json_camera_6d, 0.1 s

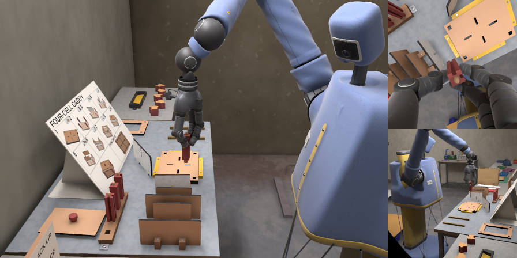R -21 38 1059, -2 91 41, 56 -33 76, 5, tips 0 -15 174, 15 21 178, -15 6 173. Base. Camera 671, 1 -91 -42
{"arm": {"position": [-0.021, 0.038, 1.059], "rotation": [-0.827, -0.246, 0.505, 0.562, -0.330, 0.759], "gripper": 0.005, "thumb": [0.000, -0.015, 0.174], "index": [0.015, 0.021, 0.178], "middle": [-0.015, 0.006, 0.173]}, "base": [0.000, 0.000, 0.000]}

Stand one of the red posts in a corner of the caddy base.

{"arm": {"position": [0.007, 0.046, 1.098], "rotation": [-0.916, -0.174, 0.362, 0.402, -0.374, 0.836], "gripper": 0.000, "thumb": [0.000, 0.004, 0.165], "index": [0.015, -0.005, 0.168], "middle": [-0.015, 0.000, 0.171]}, "base": [0.000, 0.000, 0.000]}
